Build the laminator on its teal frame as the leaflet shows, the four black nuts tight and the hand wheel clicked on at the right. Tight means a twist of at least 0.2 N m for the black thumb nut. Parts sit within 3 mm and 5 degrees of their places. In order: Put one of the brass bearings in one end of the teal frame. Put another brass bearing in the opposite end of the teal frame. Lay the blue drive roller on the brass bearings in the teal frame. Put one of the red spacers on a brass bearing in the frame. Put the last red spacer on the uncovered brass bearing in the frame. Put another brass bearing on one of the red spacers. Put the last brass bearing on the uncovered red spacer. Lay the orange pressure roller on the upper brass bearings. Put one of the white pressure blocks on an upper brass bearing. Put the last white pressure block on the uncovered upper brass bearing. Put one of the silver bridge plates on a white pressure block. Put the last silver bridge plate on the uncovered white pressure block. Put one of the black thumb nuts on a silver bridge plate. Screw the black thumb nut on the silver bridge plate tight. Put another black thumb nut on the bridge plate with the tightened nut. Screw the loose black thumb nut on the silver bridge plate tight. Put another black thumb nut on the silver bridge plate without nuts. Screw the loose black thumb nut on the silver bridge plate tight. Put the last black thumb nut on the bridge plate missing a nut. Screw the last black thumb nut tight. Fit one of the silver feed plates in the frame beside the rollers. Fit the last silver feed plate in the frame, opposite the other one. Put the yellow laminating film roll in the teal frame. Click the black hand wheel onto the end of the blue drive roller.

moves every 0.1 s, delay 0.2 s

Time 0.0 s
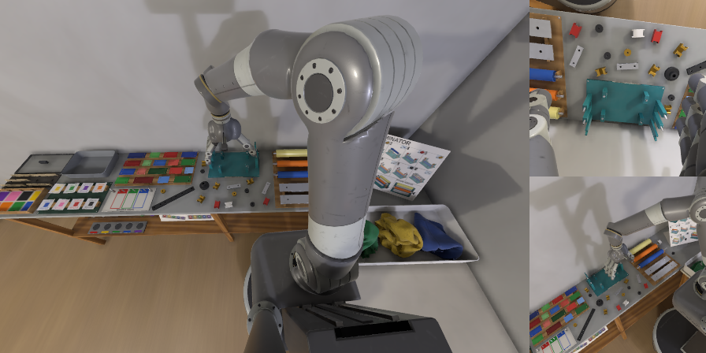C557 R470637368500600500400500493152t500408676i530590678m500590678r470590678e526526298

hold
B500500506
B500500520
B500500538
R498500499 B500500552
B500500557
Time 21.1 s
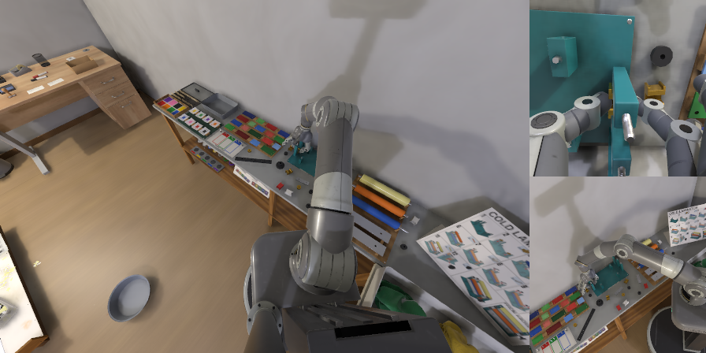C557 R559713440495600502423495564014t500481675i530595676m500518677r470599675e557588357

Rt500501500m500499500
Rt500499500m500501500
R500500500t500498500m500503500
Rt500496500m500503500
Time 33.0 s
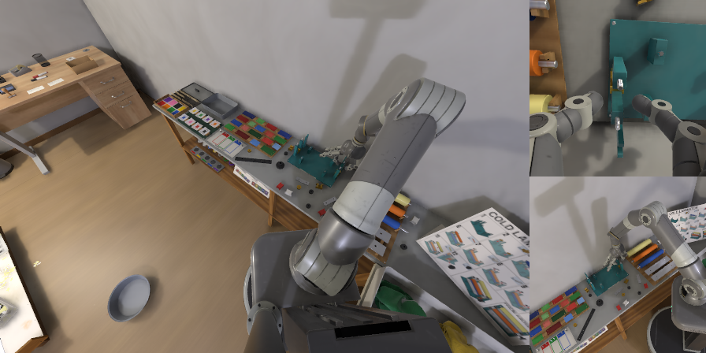C557 R613693395497600501423497563034t500470676i530624657m500528678r470622659e585557328

R500497501
hold
hold
Rm500501500
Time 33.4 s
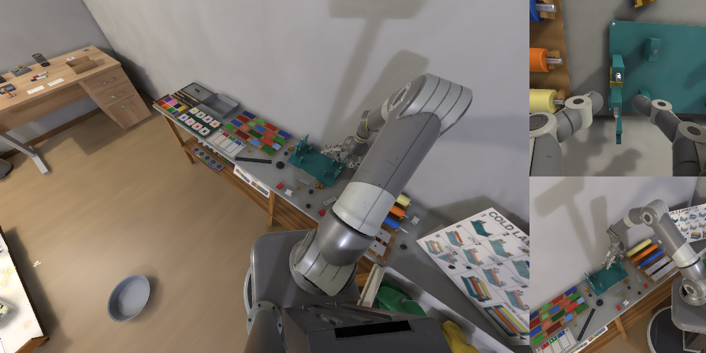C557 R612690395497600501423497563034t500470676i530624657m500528678r470622659e584556327

Rt500491504i500496504m500509503r500499501
Rt500470507i500485512m500527505r500488509
Rt500451503i500474517m500549502r500476515
Rt500448496i500473516m500549497r500477514
Rt500466495i500480510m500531496r500481510
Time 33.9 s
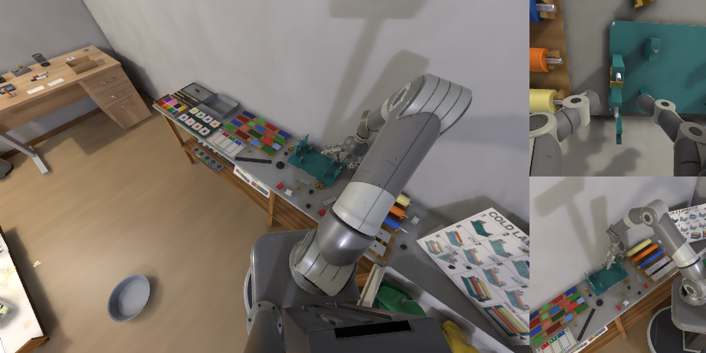C557 R612690395497600501423497563070t500453681i530615665m500546683r470615665e584556327

Rt500482496i500490505m500517496r500489505
Rt500490497
hold
R500498499t500502498i500495500m500497499r500495500
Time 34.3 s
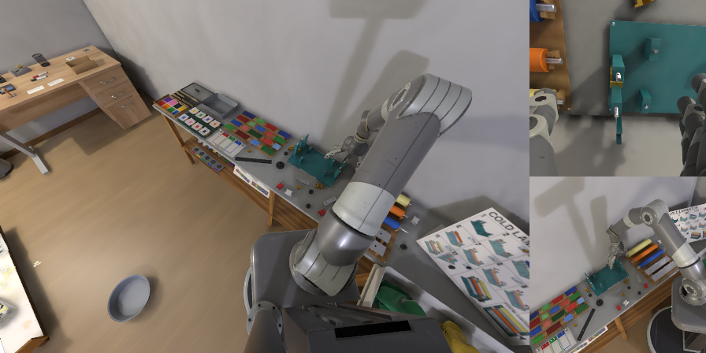C557 R612690395497600501423497563152t500411678i530591678m500588679r470592678e584556327

R501491498500501500500t500511500i500488500m500489500r500488500
R503484495500504500500i500489500m500489500r500489500
R508486483500512500500t500510499i500489499m500489499r500489499
R514494470500521499500t500508499i500489499m500490499r500489499
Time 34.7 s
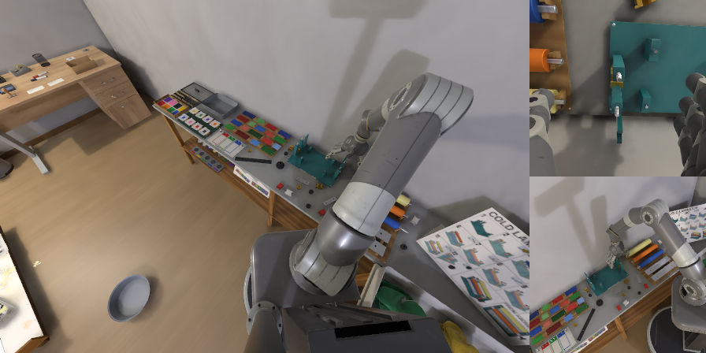C557 R613688394497600501424497565143t500416677i530582679m500582679r470581679e583553325

R519500462501528499500t500507500i500489500m500489500r500489500e494485486
R521503458501531499500t500506499i500488500m500488500r500488500e496486486
R522504456501532499500t500507499i500487500m500488500r500487500
R523505455501532499500t500508499i500488500m500488500r500488500
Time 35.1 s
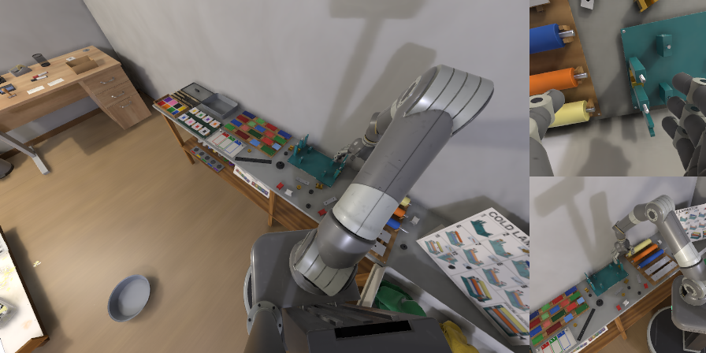C557 R619685381499600503450497587120t500425676i530568678m500568678r470568678e581547319

R522505456502532499500t500509500i500488500m500488500r500488500
R521505456502532499500t500509500i500488500m500488500r500488500
R521504456502531500500t500510500i500488500m500488500r500488500
R522505456502532500500t500511500i500488500m500488500r500488500
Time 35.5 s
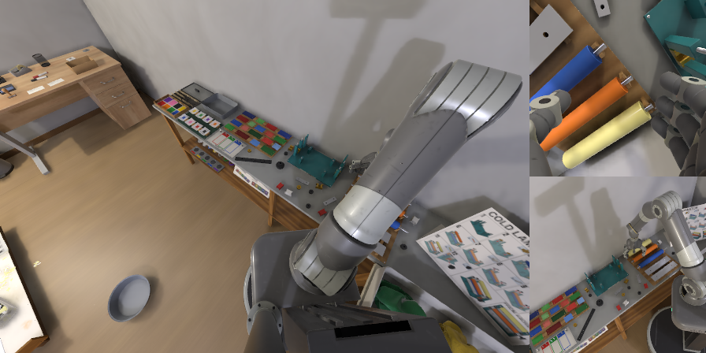C557 R629688361502600505499495600096t500434676i530553678m500553678r470552678e582543312

R522506457502532500500t500511500i500490500m500489500r500490500
R520508459503530500500t500511500i500495500m500495500r500495500
R516513468502523500500t500512500i500496500m500496500r500497500
R512518478501516500500t500512500i500498500r500498500
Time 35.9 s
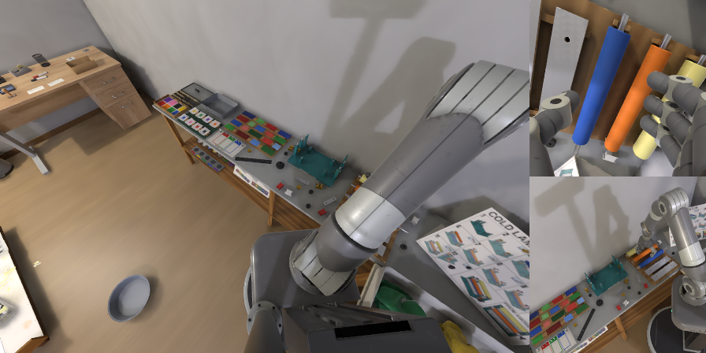C557 R638690342505600507546491588070t500446676i530539678m500539678r470539678e586541306

R506519491501508500500t500502500i500499500m500499500r500499500
R502516498t500505499i500496499m500496499r500495499
R500508500t500503500i500499500m500499500r500499500
Rt500505500
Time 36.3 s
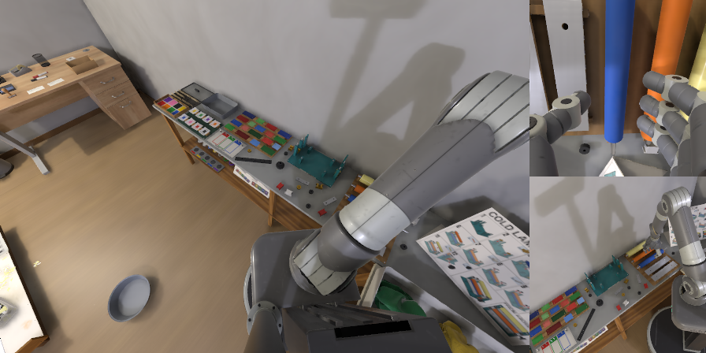C557 R642698334506599508563490577059t500455676i530537678m500537678r470537678e591545306

Rt500501500
R500500500t500508498i500496499m500496499r500496499
R500502500t500502500i500501500m500501500r500501500
R500508501t500505500i500499500m500498500r500499500
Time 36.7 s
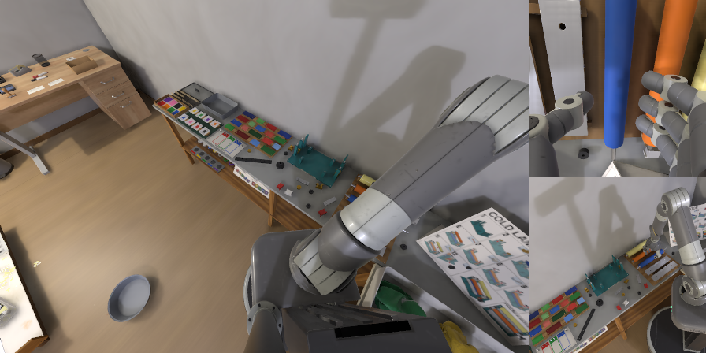C557 R643699334507599508563489577054t500459676i530536678m500536678r470536678e592546306

R501516501t500499501i500502501m500502501r500503501
R501522501
R501524501
R501521501m500501500
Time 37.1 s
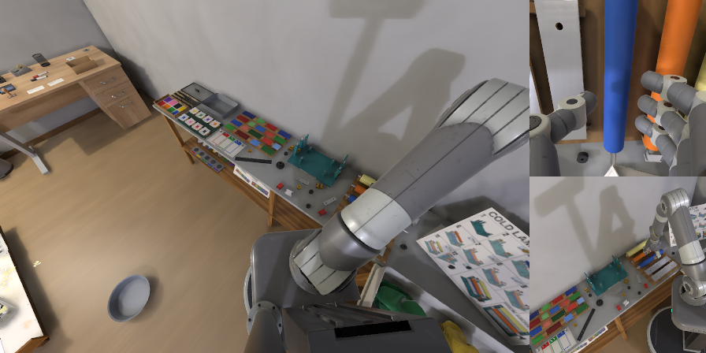C557 R643704334507599508563490577049t500463675i530536678m500535678r470536678e596550308

R501516501
R501511501
R500507501
R500503500
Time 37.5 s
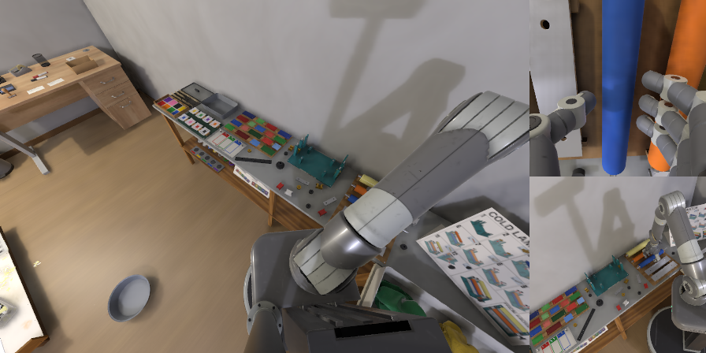C557 R643713334506599508563490577051t500462676i530536678m500536678r470537678e600555310

R500501500
hold
hold
Rt500504500i500495500m500495500r500495500
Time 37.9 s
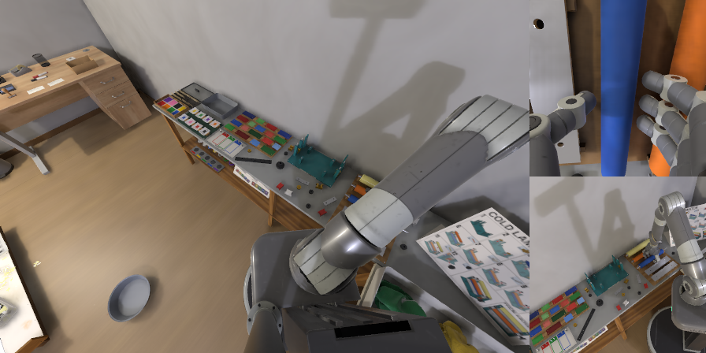C557 R644714335507599508563489577052t500462676i530536678m500536678r470537678e601556310

Rt500512500i500488500m500488500r500487500
Rt500505500i500497500m500497500r500497500
Rt500507499i500496499m500496499r500496499
Rt500515495i500492497m500492497r500492497
Rt500524491i500486496m500487496r500487496
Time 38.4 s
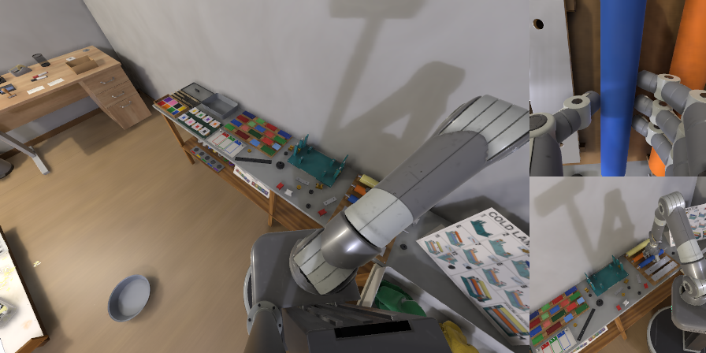C557 R644714335507599508563489577037t500469676i530529678m500529678r470529678e601556310

R500499500t500524491i500486496m500487496r500487496
R500494500t500524491m500487497r500487497
R500487500
R500477500
R498470502r500487496
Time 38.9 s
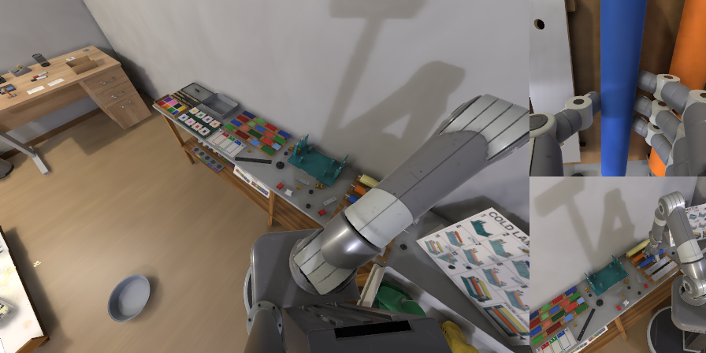C557 R643712334507599508563489577034t500471675i530528678m500528678r470528678e600555309

R492464511499500500500
R485464521
R477471531499500501500
R473479537
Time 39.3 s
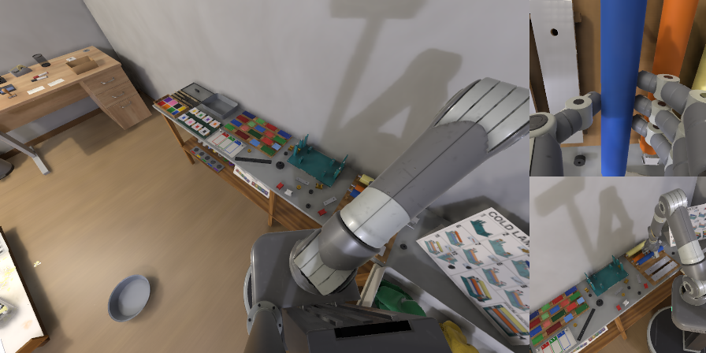C557 R640698339507599508563490577034t500471675i530528678m500528678r470528678e589546310

R472483540498500501500
R470485541498500501500
R470486541499500501500
R471486540499500501500
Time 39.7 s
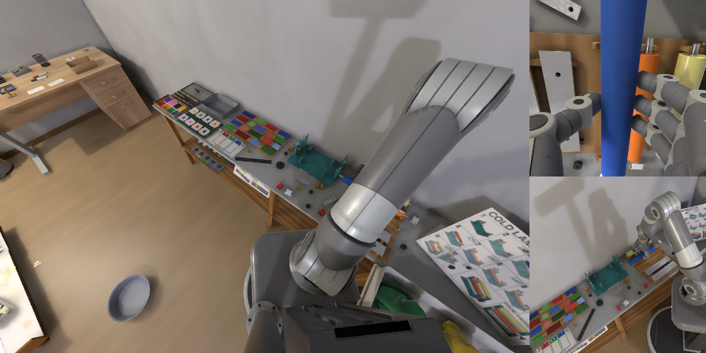C557 R628691356505600506563492577034t500471675i530528678m500528678r470528678e576543317

R471485540499499501500
R470486541499500501500
R471486541499500501500
R471485540499500501500
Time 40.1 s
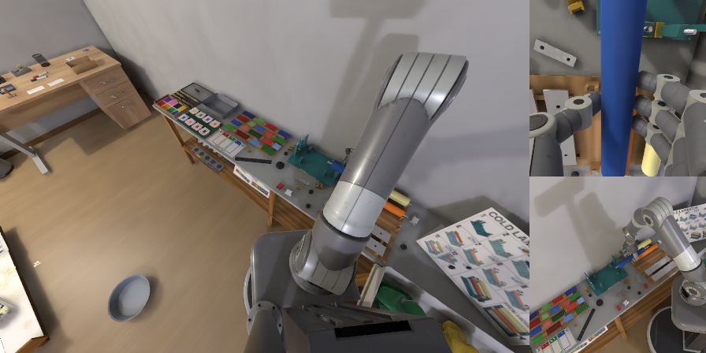C557 R615685375504600504564495577034t500471675i530528678m500528678r470528678e566543324

R471485540499500501500
R470485540499500501500
R470486540499500501500
R471487541499500501500
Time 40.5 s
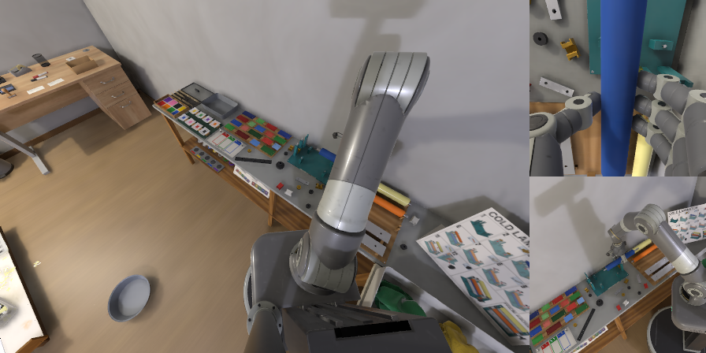C557 R602680393502600502564497577034t500471675i530528678m500528678r470528678e557546330

R471492540499499501500
R472500539
R477517532500500501500
R484533522
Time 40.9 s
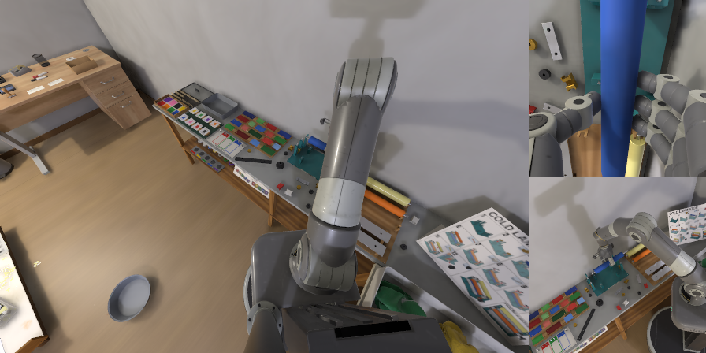C557 R590677411501600500563499577034t500471675i530528678m500528678r470528678e552553338

R492542511
R498543503
R500537499
R501529498
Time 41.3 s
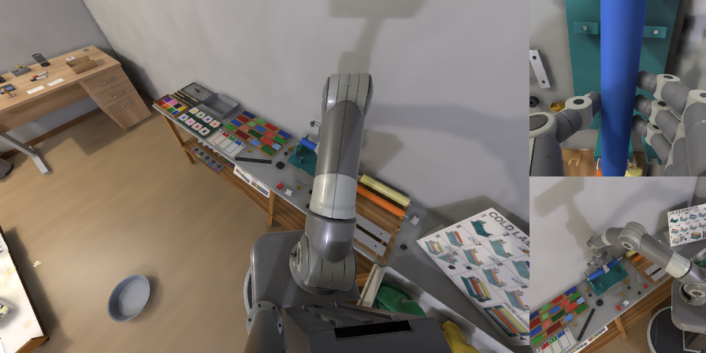C557 R585695418500600499564500577034t500471675i530528678m500528678r470528678e552565347

R501520499
R500512499
R500504499500500500500
hold
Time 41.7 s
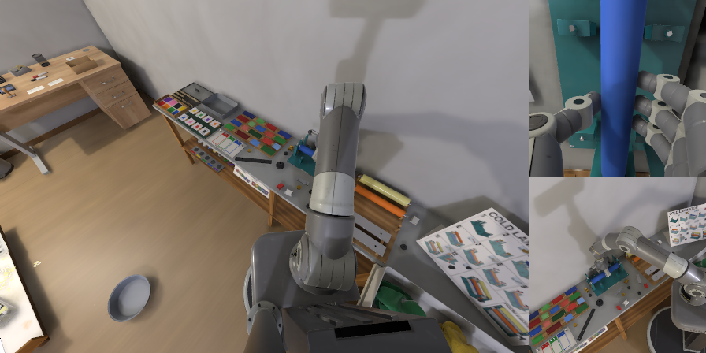C557 R585706417500600500563500577034t500471675i530528678m500528678r470528678e553571350

hold
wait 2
R501499499
R501501499501500499500
R500504500
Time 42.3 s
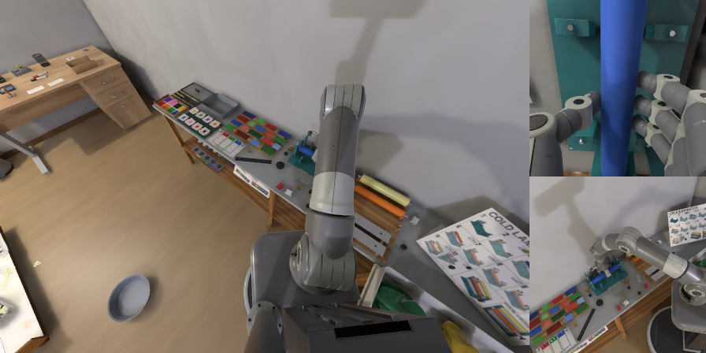C557 R585706417500600500564500577034t500471675i530528678m500528678r470528678e554571351

R499505500
R500505499
R500505499
R500505500
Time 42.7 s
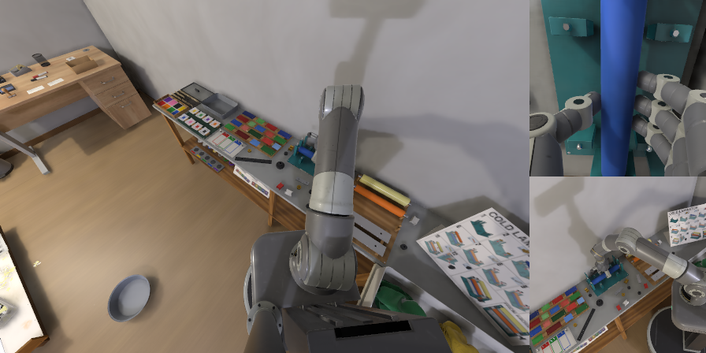C557 R585709417501600500563499577034t500471675i530528678m500528678r470528678e553573351

R500506500
R500505500
R500503500
R500500500500500500500
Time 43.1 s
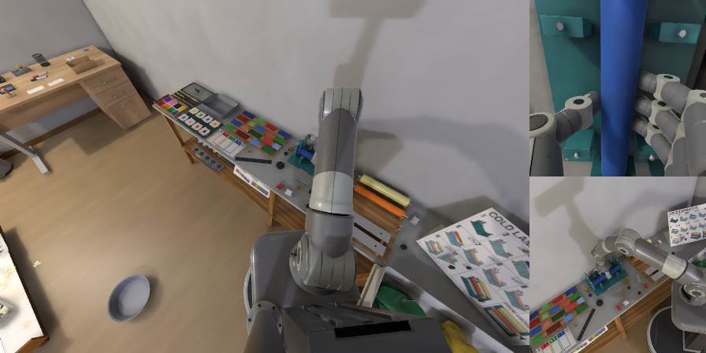C557 R585713417501600500564499577034t500471675i530528678m500528678r470528678e554575352

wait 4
R500500500t500512497i500493499m500493498r500493498
Rt500501500i500499500m500499500r500499500
Rt500499500i500502500m500502500r500502500
R500500499t500498500i500503500m500503500r500503500
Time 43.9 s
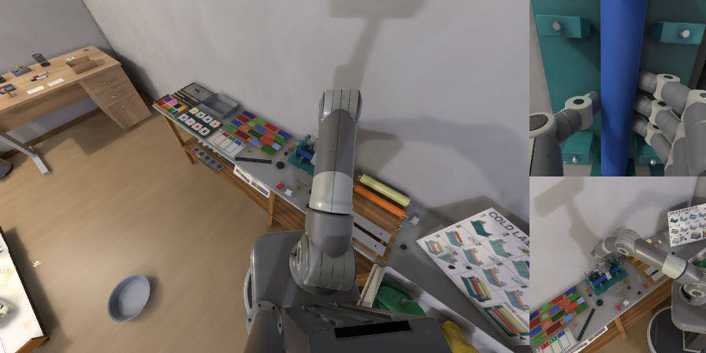C557 R585714418501600500564499577034t500470675i530528678m500528678r470528678e554576353

Rt500497500i500504500m500504500r500504500
Rt500495500i500505500m500505500r500506500
Rt500495500
Ri500503500m500503500
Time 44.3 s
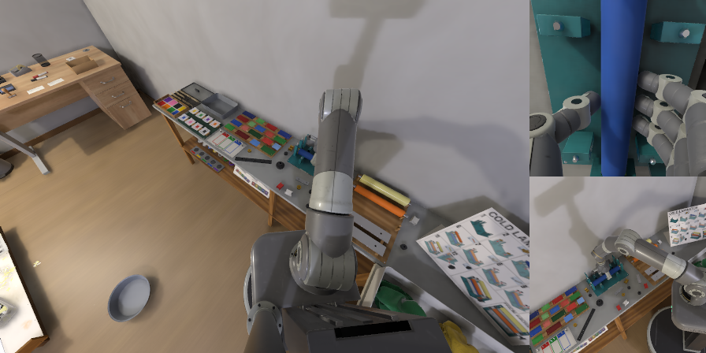C557 R585714417501600500564499577041t500467676i530532678m500532678r470532678e554576353

R500499500
R500495500
R500490500
R500483500
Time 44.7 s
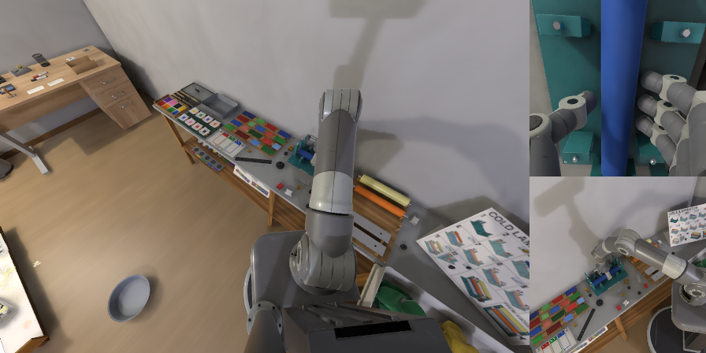C557 R585713417501600500564499577049t500463676i530535678m500535678r470536678e554575353

R500476500
R499468499
R498463498
R495465495
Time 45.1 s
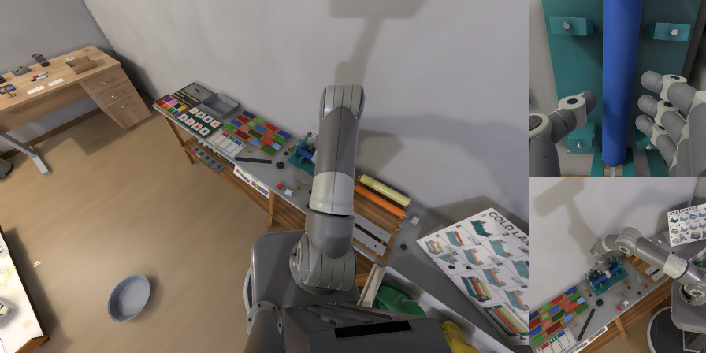C557 R585704417501600500564499577049t500463676i530535678m500535678r470536678e553569349

R492472491
R489484487
R490495487
R494500492
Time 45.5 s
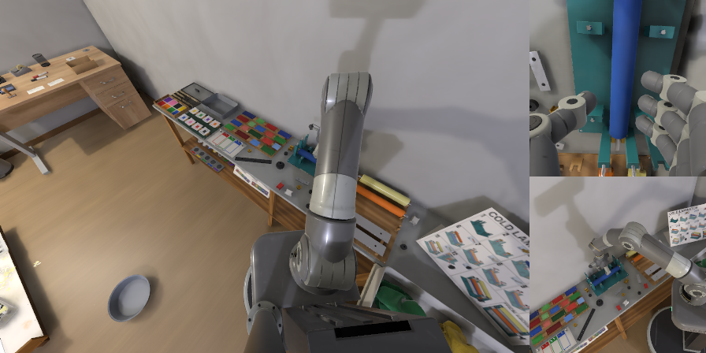C557 R583691414501600501564499577049t500463676i530535678m500535678r470536678e549559343

hold
hold
Rt500499500i500501500m500501500
Rt500492503i500512502m500508502r500512502
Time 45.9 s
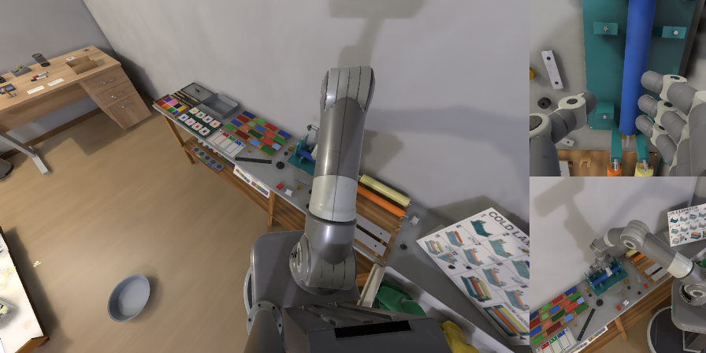C557 R580690411501600500564499577049t500463676i530535678m500535678r470536678e549557342

Rt500474506i500537503m500526505r500537503
Rt500457503i500561495m500537503r500561495
Rt500454497i500569481m500544497r500568480
Rt500470495i500551477m500531495r500551477
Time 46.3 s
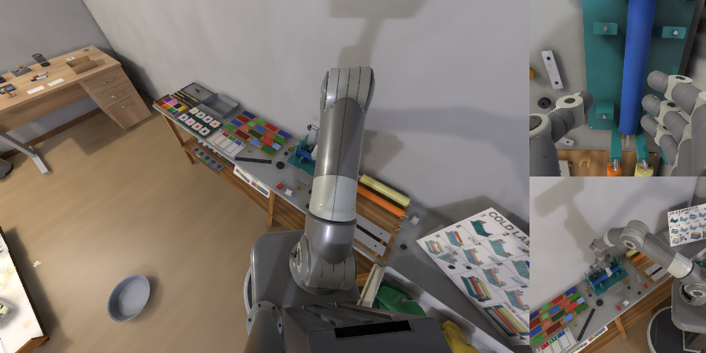C557 R581690412501600500564499577082t500448680i530560682m500553683r470561682e549558343

Rt500484496
Rt500491497i500510492r500512491
Rt500495498i500504496
R500500498t500502499m500496500
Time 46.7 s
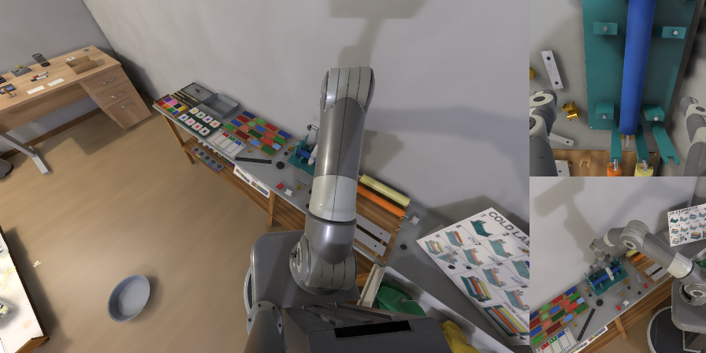C557 R581690412501600500564499577152t500411677i530622660m500590678r470622659e549558343

R500501490500496500500t500511500m500488500
R500502481500491500500t500511500m500489500
R500503471500487500500t500510499m500490499
R501504464500485500500t500508499m500490499
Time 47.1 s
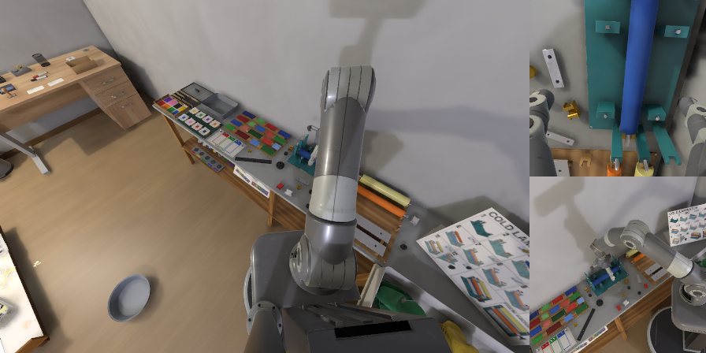C557 R580691408501600500560499580142t500415677i530621661m500581679r470625657e549555340

R501505457499482500500t500507500m500489500
R501506452499479500500t500506500m500488500
R501506451500479500500t500507500m500488500
R501506451499479501500t500507500m500488500
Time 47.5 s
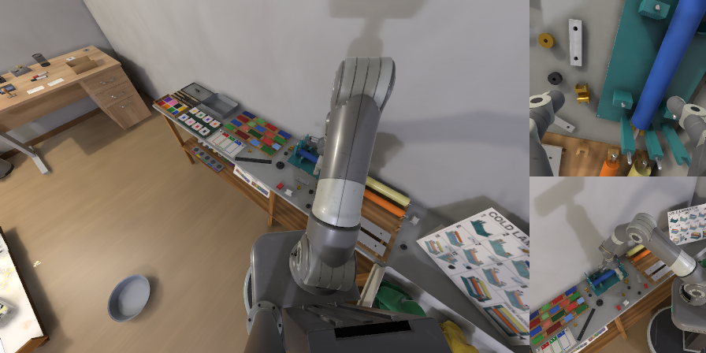C557 R580693392501600500537499593120t500425676i530620661m500568678r470625657e553547332

R501506451499479501500t500508500m500488500
R501506451499479500500t500508500m500488500
R500506451499479500500t500509500m500488495
R500507451499480500500t500510500m500488489
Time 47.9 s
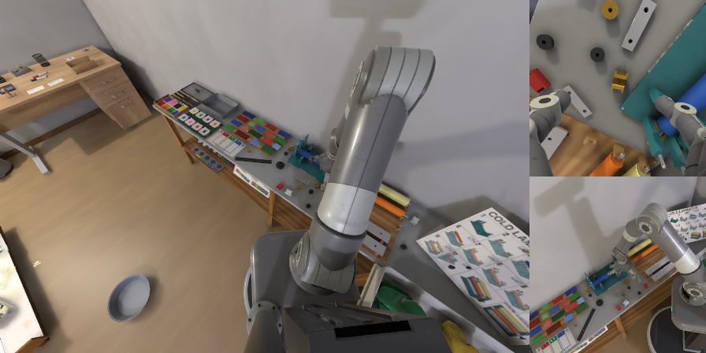C557 R581696370500600501505499600097t500433676i530620661m500553678r470625657e559540323

R501507451499480500500t500510499m500487483
R501507453499480500500t500510499m500489487
R501508459499483501500t500509499m500497493
R500510469500487501500t500512492m500497498
